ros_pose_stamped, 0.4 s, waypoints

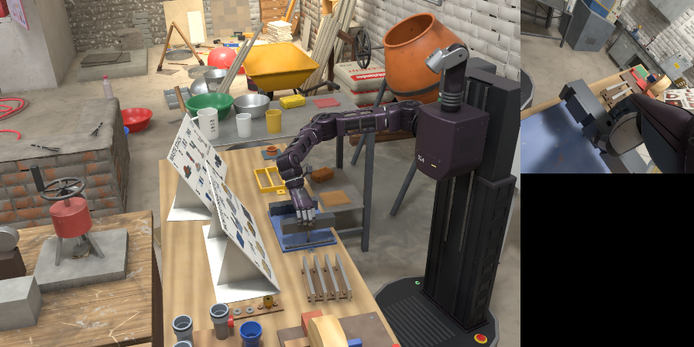R 560 -67 96, 1 -3 -100, -2 100 -3, 26, tips 20 25 103, 15 65 105, 3 62 105, -11 59 102, -23 58 92. Base. Camera 1220 1140 1031, -34 -81 -48, -91 41 -6
pose: {position: {x: 0.5600, y: -0.0668, z: 0.0965}, orientation: {x: -0.012, y: 1.000, z: -0.014, w: 0.004}}
gripper: {position: 0.0263}
thumb: {thumb_x: 0.0197, thumb_y: 0.0248, thumb_z: 0.1033}
index: {index_x: 0.0146, index_y: 0.0648, index_z: 0.1052}
middle: {middle_x: 0.0029, middle_y: 0.0624, middle_z: 0.1051}
ring: {ring_x: -0.0106, ring_y: 0.0591, ring_z: 0.1018}
little: {little_x: -0.0232, little_y: 0.0580, little_z: 0.0918}
base: {forward: 0.0000, left: 0.0000, turn_left: 0.000}

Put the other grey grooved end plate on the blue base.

pose: {position: {x: 0.5601, y: -0.0653, z: 0.0967}, orientation: {x: -0.011, y: 1.000, z: -0.012, w: 0.004}}
gripper: {position: 0.0121}
thumb: {thumb_x: 0.0187, thumb_y: 0.0615, thumb_z: 0.0815}
index: {index_x: 0.0170, index_y: 0.0377, index_z: 0.0960}
middle: {middle_x: 0.0041, middle_y: 0.0481, middle_z: 0.1000}
ring: {ring_x: -0.0099, ring_y: 0.0534, ring_z: 0.1002}
little: {little_x: -0.0233, little_y: 0.0578, little_z: 0.0918}
